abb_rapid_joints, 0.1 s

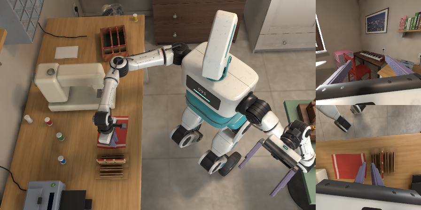R joints 96 30 -91 70 -83 94 -84, 561 -196 69, -4 3 -100, 83 55 -2, 20. L joints -11 58 87 144 -96 82 30, 345 423 397, 100 1 -7, 2 -99 13, 128. Torso joints 257. Base. Camera 782 441 1463, -33 -39 -86, -72 69 -5
T_ROB_R: MoveAbsJ [95.8,30.0,-91.3,69.7,-83.3,93.8,-83.5], vmax, fine, tool0;
T_ROB_R: g_MoveTo 19.7;
T_ROB_L: MoveAbsJ [-11.1,58.4,87.2,143.9,-95.6,82.1,30.3], vmax, fine, tool0;
T_ROB_L: g_MoveTo 128.0;
Set_torso [257.3];
Set_base [0.0,0.0,0.0];

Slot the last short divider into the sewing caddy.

T_ROB_R: MoveAbsJ [94.9,19.8,-91.8,52.8,-85.8,92.8,-98.8], vmax, fine, tool0;
T_ROB_L: MoveAbsJ [-11.1,58.2,87.1,143.9,-95.5,82.0,30.1], vmax, fine, tool0;
